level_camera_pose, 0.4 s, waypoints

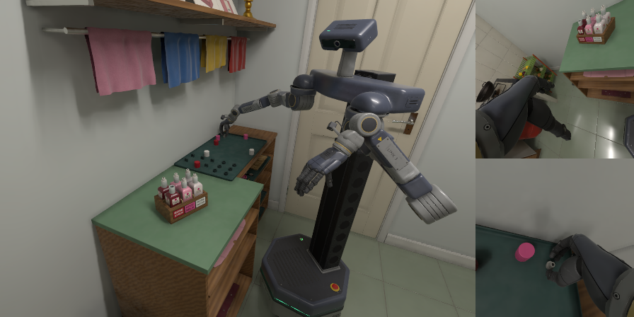R -75 645 1679, 0 100 0, -66 0 76, 25, tips 15 27 124, 24 66 125, 7 67 125, -10 40 66, -22 39 59. L 263 413 642, 0 100 0, 96 0 28, 96, tips 15 12 123, 21 -106 124, 4 -106 125, -13 -107 122, -28 -104 102. Base. Camera 678, 2 45 89, 100 -4 0
R481661670500600500434500576025t500500500i500500500m500500500r500500500l500500500 L566603410500600500596500528096t500500500i500500500m500500500r500500500l500500500 B500500500

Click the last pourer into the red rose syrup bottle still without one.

R481661670500600500434500575014t500506500i500493500m500493500 L566603411
